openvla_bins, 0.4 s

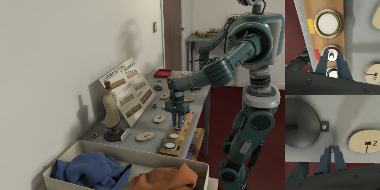R 439 -114 1727, 6 91 41, 12 -41 90, 10. L 170 145 1160, 8 91 40, -75 -21 62, 21. Base. Camera 661, -8 -91 -40

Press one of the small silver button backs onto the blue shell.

146 110 70 129 120 132 0 123 115 114 128 128 128 48 128 128 128
